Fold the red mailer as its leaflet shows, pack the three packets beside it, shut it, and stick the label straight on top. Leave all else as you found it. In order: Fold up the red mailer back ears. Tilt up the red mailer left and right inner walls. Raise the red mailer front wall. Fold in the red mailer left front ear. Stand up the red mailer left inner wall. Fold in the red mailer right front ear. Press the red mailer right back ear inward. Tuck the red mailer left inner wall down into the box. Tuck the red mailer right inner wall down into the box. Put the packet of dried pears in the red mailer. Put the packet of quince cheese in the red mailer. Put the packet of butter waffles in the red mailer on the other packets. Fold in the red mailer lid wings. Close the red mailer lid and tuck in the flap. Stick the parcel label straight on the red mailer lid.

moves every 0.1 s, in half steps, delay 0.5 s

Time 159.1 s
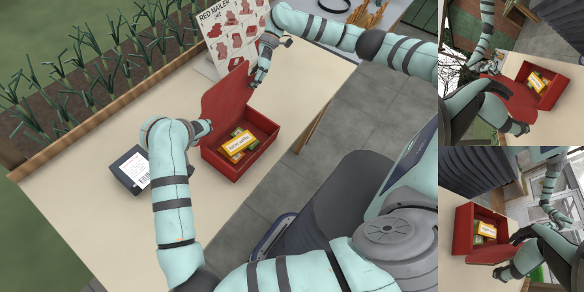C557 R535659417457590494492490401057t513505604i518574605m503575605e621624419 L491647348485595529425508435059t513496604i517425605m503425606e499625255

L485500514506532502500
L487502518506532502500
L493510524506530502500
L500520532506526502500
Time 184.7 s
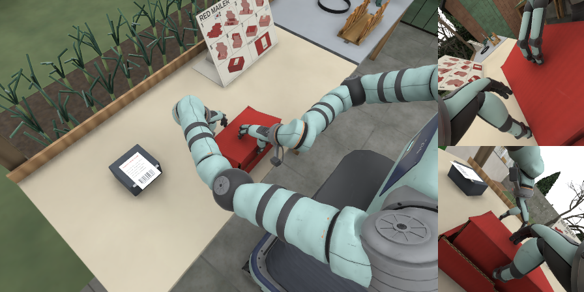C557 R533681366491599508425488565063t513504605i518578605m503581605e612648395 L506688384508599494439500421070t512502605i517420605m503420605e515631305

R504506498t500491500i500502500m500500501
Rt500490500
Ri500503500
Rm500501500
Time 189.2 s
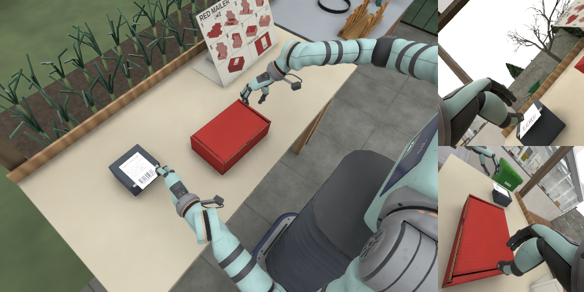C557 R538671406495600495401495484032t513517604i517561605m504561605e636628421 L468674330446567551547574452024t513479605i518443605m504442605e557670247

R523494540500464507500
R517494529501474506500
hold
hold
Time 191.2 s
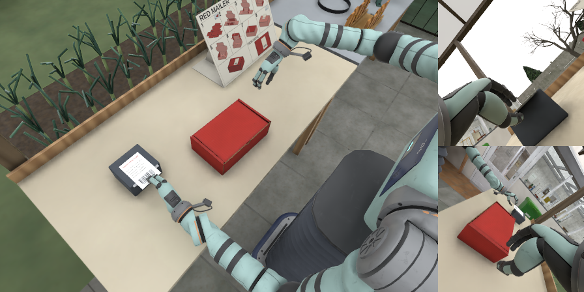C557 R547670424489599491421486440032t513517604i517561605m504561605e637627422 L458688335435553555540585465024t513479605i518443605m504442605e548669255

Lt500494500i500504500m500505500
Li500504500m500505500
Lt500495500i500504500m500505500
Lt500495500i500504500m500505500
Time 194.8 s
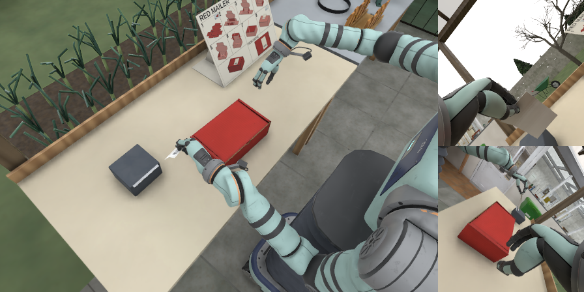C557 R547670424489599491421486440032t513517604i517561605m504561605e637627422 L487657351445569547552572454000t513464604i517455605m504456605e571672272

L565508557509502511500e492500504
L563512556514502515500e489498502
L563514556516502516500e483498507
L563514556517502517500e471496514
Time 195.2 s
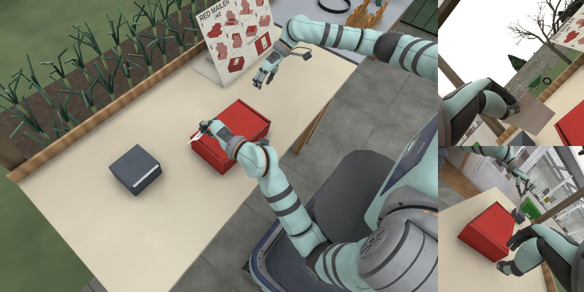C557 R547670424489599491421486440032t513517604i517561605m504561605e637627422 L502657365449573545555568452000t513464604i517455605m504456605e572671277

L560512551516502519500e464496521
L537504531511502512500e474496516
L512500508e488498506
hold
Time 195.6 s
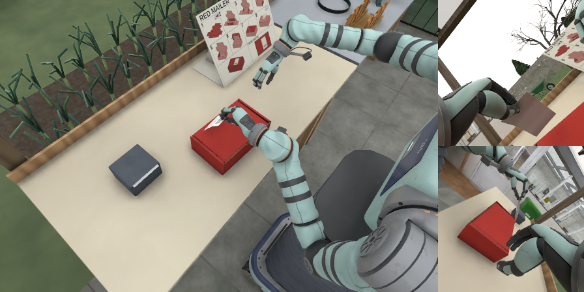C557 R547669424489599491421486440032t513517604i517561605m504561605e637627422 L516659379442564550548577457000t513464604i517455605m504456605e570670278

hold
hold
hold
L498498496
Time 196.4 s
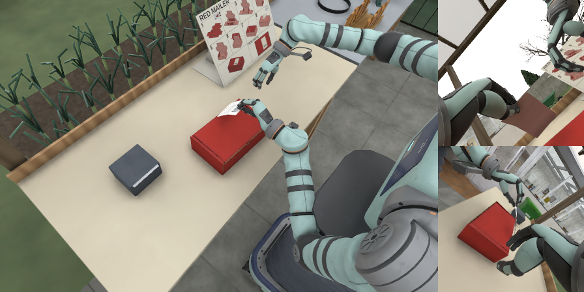C557 R547670424489599491421486440032t513517604i517561605m504561605e637627422 L526661388437553557539585464000t513464604i517455605m504456605e565670281

Le444494500
L499496497e420488503
Le415480507
Le420474510
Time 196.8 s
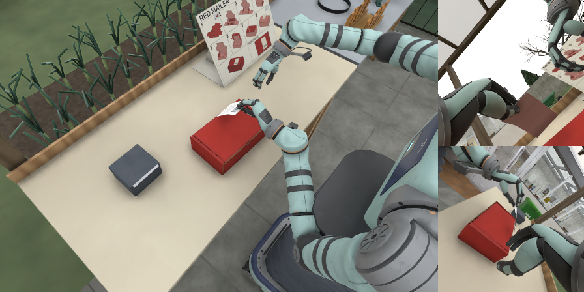C557 R547670424489599491421486440032t513517604i517561605m504561605e637627422 L526661388437553557539585464000t513464604i518456605m503456605e565670281

Le446480511
hold
hold
L501498496
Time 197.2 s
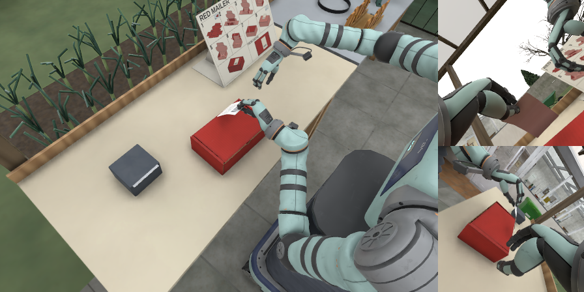C557 R547670424489599491421486440032t513517604i517561605m504561605e637627422 L526661388437553557539585464000t513464604i518456605m503456605e550667281

L503510495499500502500
L505522493497502505500
L505528493495502504500
L503526495
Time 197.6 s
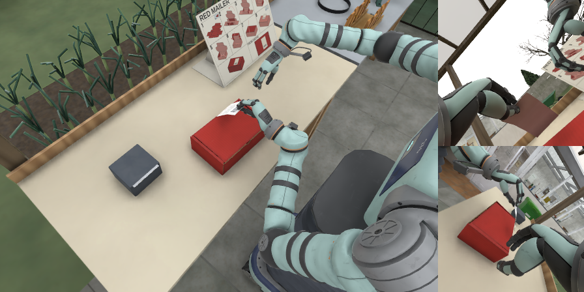C557 R547670424489599491421486440032t513517604i517561605m504561605e638627422 L526661388437553557539585464000t513464604i518456605m503456605e543665282

L508522491502500501500
L512520486
L512520486502500504500e500502493
L512520486502500504500
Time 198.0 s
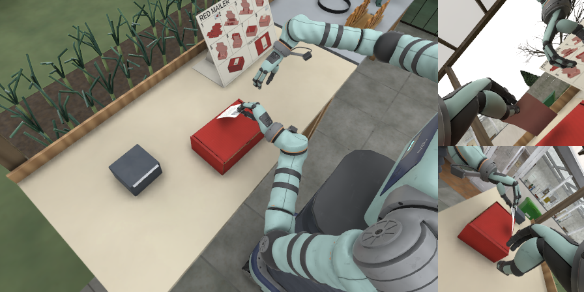C557 R547670424489599491421486440032t513517604i517561605m504561605e638627422 L526666387436553556537585462000t513464604i518456605m503456605e544665281

L511520488503500502500
L509522487505500503500
L508522488504500505500
L510524490504500505500
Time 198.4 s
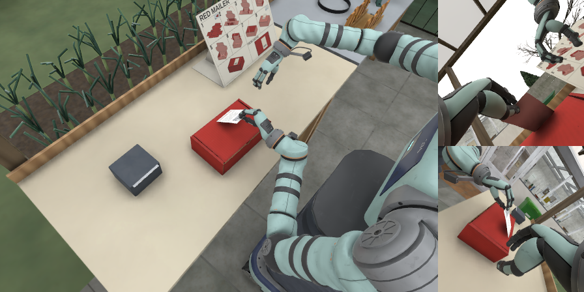C557 R547670424489599491421486440032t513517604i517561605m504561605e638627422 L529671385435551556535586463000t513464604i518456605m503456605e545666279

L508524491505500503500
L506522492505500503500
L503512495
L501502496502500501500
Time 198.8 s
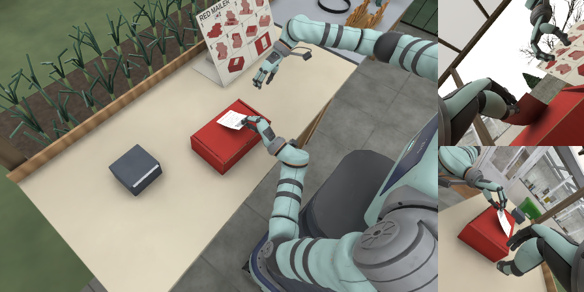C557 R547670424489599491421486440032t513517604i517561605m504561605e638627422 L531677383434548558533588465000t513464604i518456605m503456605e547667278

hold
hold
R469504471502496497500
R437514444505490493500
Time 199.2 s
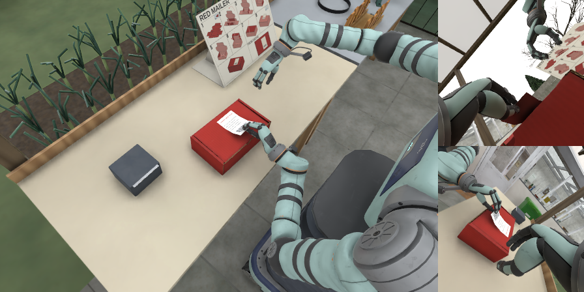C557 R547670424489599491421486440032t513517604i517561605m504561605e638627422 L532681382432544559530590468000t513464604i518456605m503456605e549668278

R425518433506490492500
R425516433506490492500
R428514436506490492500
R429516437506490492500
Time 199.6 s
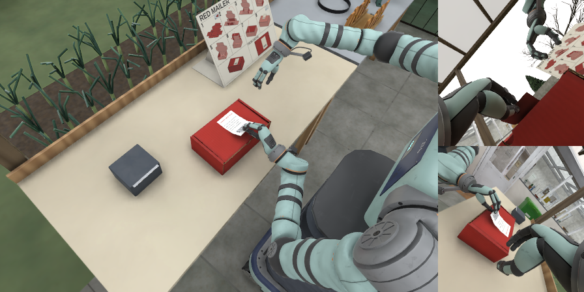C557 R544670422490599491422487439032t513517604i517561605m504561605e634627421 L532681382432544559530590468000t513464604i518456605m503456605e549668278

R434522440506492492500
R445528450505494493500
R468534468502496497500
R491536489502498501500
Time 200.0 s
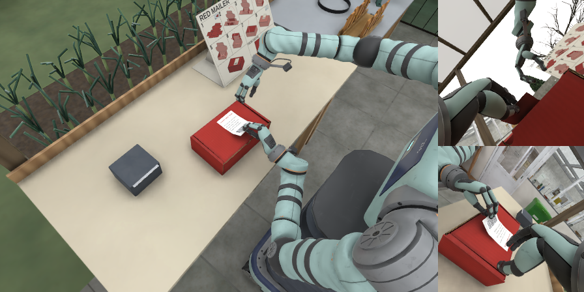C557 R528675408498600494427494432032t513517604i517561605m504561605e615628415 L532681382432544559530590468000t513464604i518456605m503456605e549668278

R501528498
R503518499
hold
Rm499501501
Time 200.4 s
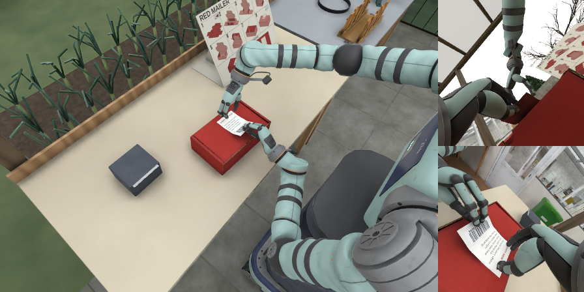C557 R516683398503600497430500428032t513517604i517561605m504561605e600627404 L532681382432544559530590468000t513464604i518456605m503456605e549668278

R504502501t500503500i500498500m500500501
R504490501t501509499i500495499m500499500
R502476501t501514498i500491499m500496500
R504466498t500498500i500502500m500501500
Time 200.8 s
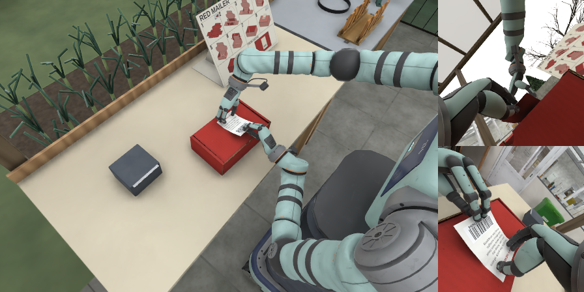C557 R516685397502600498431500428032t513516604i517561605m504561604e598628402 L532681382432543559530590468000t513464604i518456605m503456605e549668278

R514468487i500505501m500502501
R523478477e526496523
R528494473
R526508477 Lm500505497
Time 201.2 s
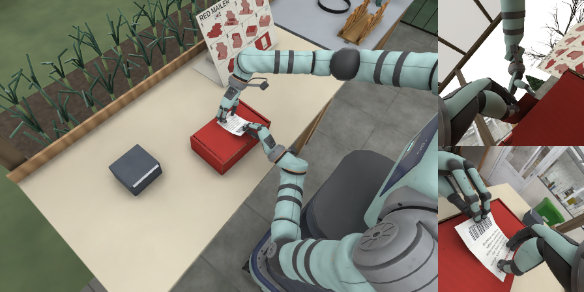C557 R516683398502600498431500428022t513524603i517557604m504560605e599628404 L532682382432544559530590468000t513464604i518456605m503456605e549668278

R515518486
R506524495
R502522497
R499518497
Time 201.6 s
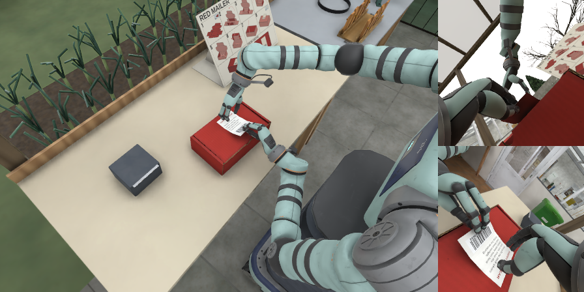C557 R520679394502600498430500428031t513518604i517561605m504561605e605627408 L532681382432544559530590468000t513464604i518456605m503456605e549668278

R501516498
R503520499i500501500
R504520501
Rt499501501i500502500
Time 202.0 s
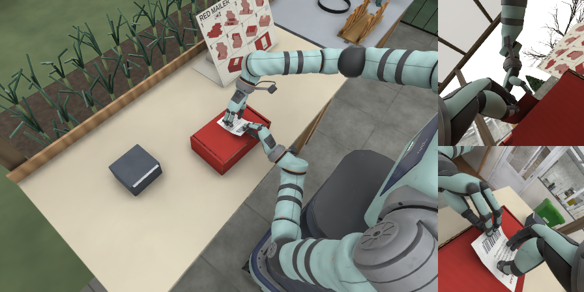C557 R522684392502600497431500428031t513517604i517561605m504561605e607630408 L532681382432544559530590468000t513464604i518456605m503456605e549668278

hold
Rm499501501
L500498500
Rm499502501
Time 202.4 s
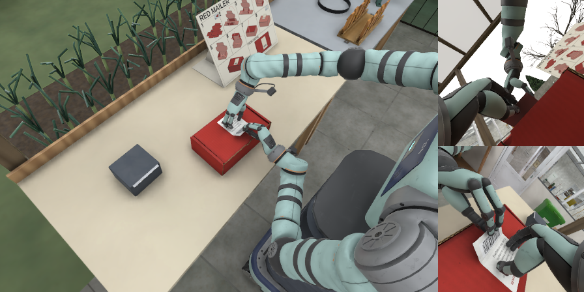C557 R521685392502600497431499428031t513517604i518561605m504561605e606631407 L532682382432544559530590468000t513465604i518456604m503456605e549667278

hold
hold
Rt499500501i500499500m500502502 L500498500
hold
hold
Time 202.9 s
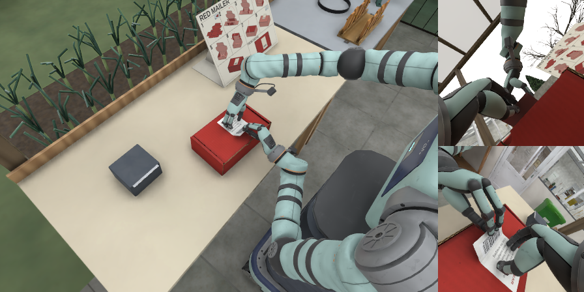C557 R521685392502600498431500428032t513517604i518562605m503561605e606631407 L532682382432544559530590468000t513465604i518456604m503456605e549667278

hold
Lt501490496i499507497
Lt500495499i500503499m501502499
Rm500503502 Lt500501500i501500500m500499500
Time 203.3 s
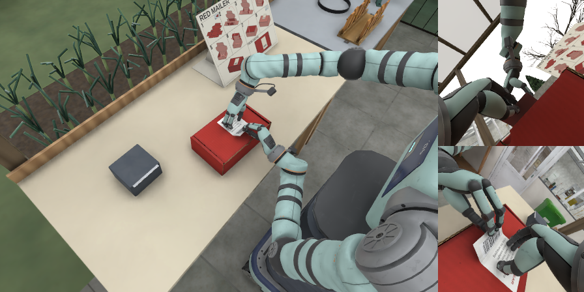C557 R521685392502600498431500428032t513517605i518562605m503561605e606631407 L532682382432544559530590468000t513465604i518456604m503456605e549667279

Li500499500
Lt500502500i500498500m499498500
Lt500502500i500497500m500498500
Lt500503500i500496500m500496500
Lt500510500i500491500m500491500
Rt499499500m500504502 Lt500517499i500486500m500486500
Lt500518499i500489501
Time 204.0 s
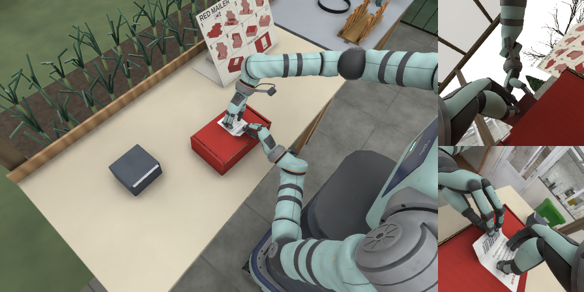C557 R521685392502600498430500428031t513517605i518561605m503561605e606631407 L532682382432543559530590468000t513466604i518455605m503455605e549667278

Lt500515498
Lt500512499m501498500
hold
L507504493t500512500
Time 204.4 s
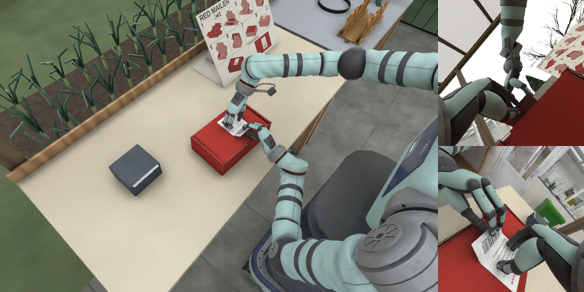C557 R521685392502600498430500428031t513517605i518561605m503561605e606631407 L532682382432543559530590468011t513472604i518448605m503448605e549667278

Rt498499499 L517502483t500512501
Rm499505502 L524500475t500512501
R503520502t497500500 L529500472
L526494469t499510500
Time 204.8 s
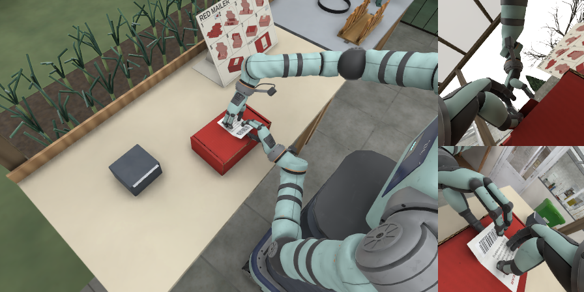C557 R521685392502600498431500428031t513517605i518561605m504561605e606631407 L531681382432544559530590468028t513480603i518440606m503439605e549667279

L512488469t499511500
Rt496499500m499505503 L500488478
Rt496498500 L498492489t498503500
Rt496498501 Lt499495501
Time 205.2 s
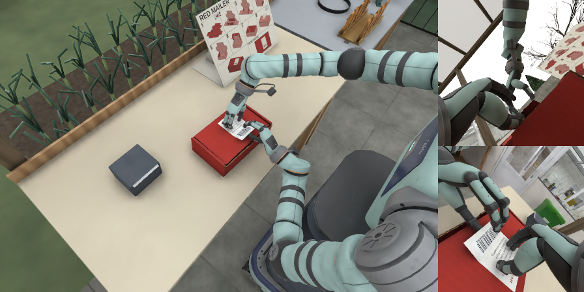C557 R521685392501600497431499428031t514517604i518561605m504561604e606631407 L534681380432544559530590468031t514482604i518439606m504439605e550669275

Lt500491500
Rm500506504 Lt500492500
hold
hold
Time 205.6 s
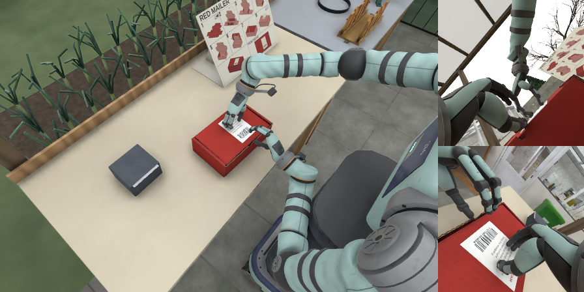C557 R522685392501600498431499428031t513518604i518561605m503561604e606631407 L537679374432544559530590468040t513492604i518439606m504439605e550669270

Rt496498500 L497500505
Rm501507503
Rt496497500 L497500505
Rt495497500 L498500503
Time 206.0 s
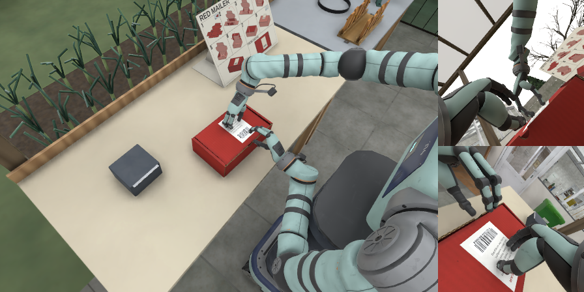C557 R521685392501600498430499428031t513518605i518561605m503561605e606631407 L537679374432543559530590468031t513483604i518439606m504439605e550669270

Rm500508503
Lt500501500i500498500m500498500
R507510497 L480494484498504499500t500507500i500493500m500493500
R510496492t497499500 L455488459496508495500t500512500i500487500m500487500
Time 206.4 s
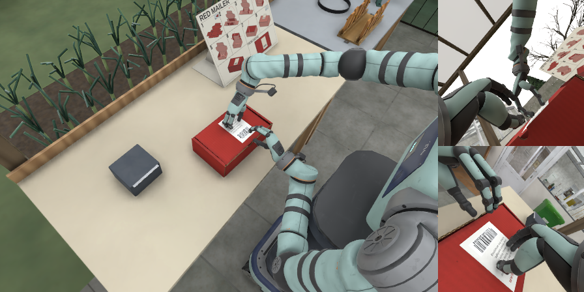C557 R521685392501600497430499428031t513517605i518561605m503561605e606631407 L537679374432543559530590468031t513483604i518439606m504439605e550669271

R508482491499498497500 L444484444496510492500t500516500i500484500m500484500e440480432
R507468490t503501500 L443480439495510494500t500514500i500487499m500487500e438472431
R514466483m500497498 L444478440496508495500m500492500e443468431
R532476471t503502500m500494497 L446480441496508495500e446462434
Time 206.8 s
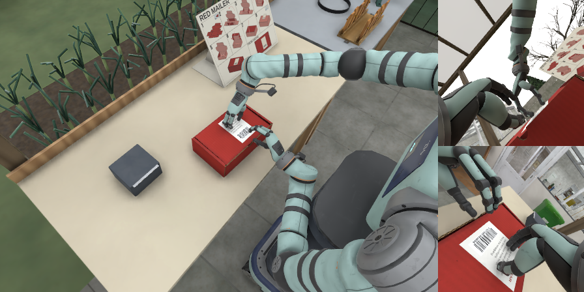C557 R522685392501600497430499428034t509515605i518561605m503562606e607631407 L534678372434545560530589467038t513486604i518435606m504435605e548669269

R539492464t502501500 L445480443496510495500e449454433
R539504464m500497499 L445480445496510492500e452448435
R527516475 L444482444496508492500e454444439
R511524491 L444482444496508495500
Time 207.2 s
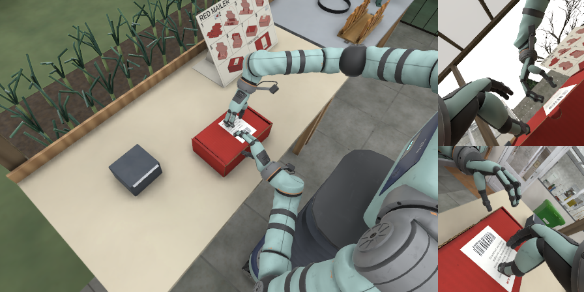C557 R523680390502600497431500428036t511516605i518561605m504567608e609629410 L522675361440550563532586462067t513501604i518421605m504421605e535663253

R504524498 L461488461498506496500
R503520499 L484494484498502499500
R503516499
R503512499 L504496501
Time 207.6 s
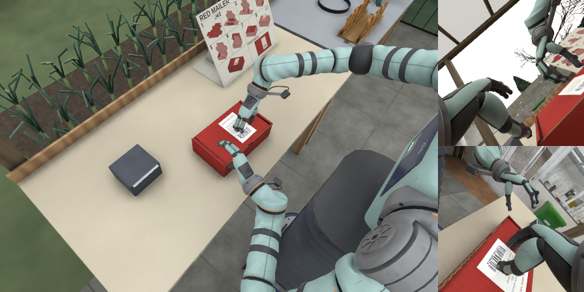C557 R531681383502600498431500428032t513517605i518561605m504562605e616632413 L510671348448555565534583456070t513502604i518420605m504420605e524652238

R503510502 L504498501500500500500
hold
R502502501
R502490501
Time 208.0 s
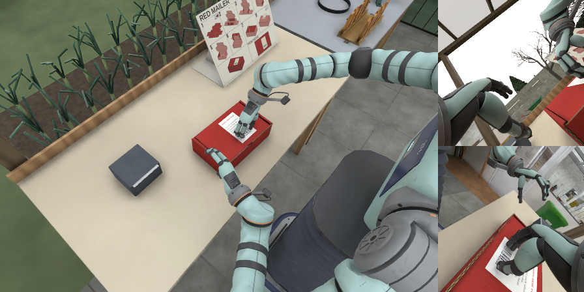C557 R531685382502600497431499428032t513517605i518561605m504561605e616634411 L505670343451557566534582454070t513502604i518420605m504420605e521646232

R502476501
R503466499t500499500i500502500m500502500
R513460506500502500500t500493500i500508500m500507500
R522456520499506502500t500488500i500513500m500512500
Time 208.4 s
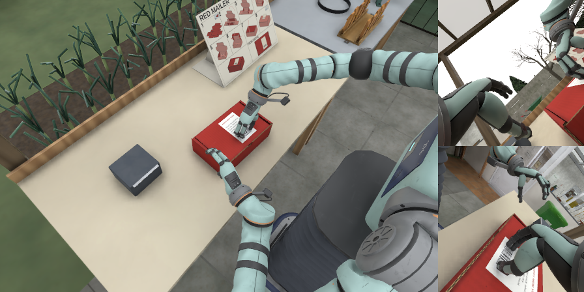C557 R531685382502600497431500428032t513517604i518561605m504562605e616634411 L505670343451557566534582454070t513502604i518420605m504420605e521646232

R534462536499510504500t500483500i500516500m500516500 L503496499
R546470549499512504500i500512500
R551472557498514503500m500507500
R551474557497516505500
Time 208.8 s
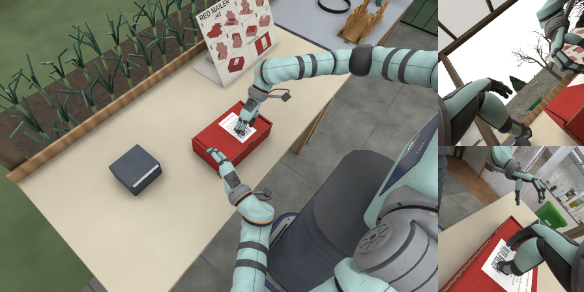C557 R532679383502600497430500428036t513515605i518564605m504564605e617631414 L505670343451557566534582454070t513502604i518420605m504420605e521646232

R551474557498516506500
R552472555499514504500
R552472555498514503500
R549474556498514503500
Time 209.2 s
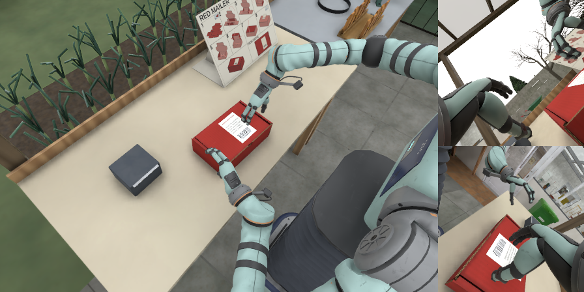C557 R541672393499600497424497435067t513499605i518580605m503579605e629628420 L505670343451557566534582454070t513502604i518420605m504420605e521646232

R534482538498510503500
R514492515
hold
hold
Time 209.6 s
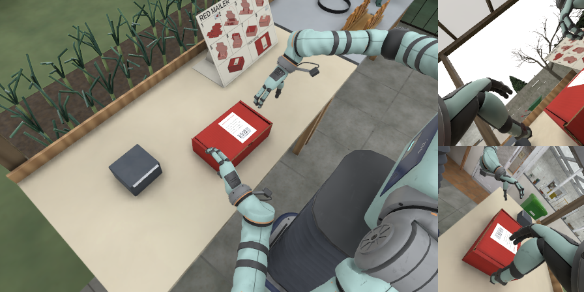C557 R552666406494600496417493444069t513498605i518580605m503580605e645624424 L505670343451557566534582454070t513502604i518420605m504420605e521646232

R501498498
hold
hold
R503498499 L505496496
